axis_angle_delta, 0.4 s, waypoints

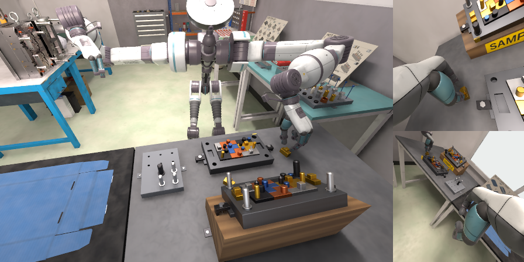R 481 -515 247, 1 0 -100, 82 57 0, 10, tips 24 37 133, 26 80 136, 9 54 93. L 744 312 60, 0 0 -100, -85 -52 0, 8, tips 21 -37 153, 23 -79 155, 9 -54 92. Base. Camera 1270 -65 573, -77 -1 -64, 0 100 -1

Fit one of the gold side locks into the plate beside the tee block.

right position: 0.0 0.0 0.0; thumb: 0.0 0.0 0.0; index: 0.0 -0.1 0.0; middle: 0.0 0.0 -0.1
left position: -0.1 0.0 -2.2; rotation: -0.48 0.83 0.28 0.1; gripper: 2.0; thumb: 0.0 0.9 0.0; index: -0.1 -0.9 0.0; middle: 0.0 0.0 -0.1
base: 0.0 0.0 0.0
